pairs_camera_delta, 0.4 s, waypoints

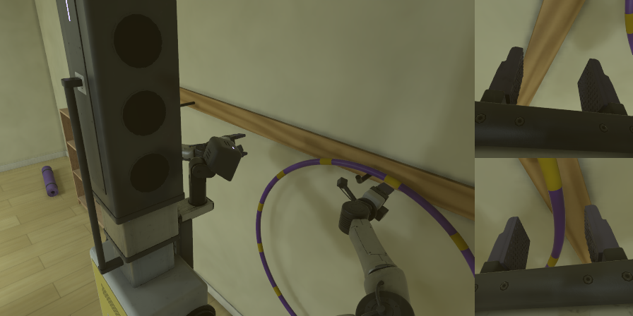R 445 119 983, 72 -27 64, 22 -78 -59, 62. L 15 -52 1238, 75 -26 61, 11 96 27, 62. Base. Camera 1989, 4 -90 -43

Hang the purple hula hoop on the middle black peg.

done
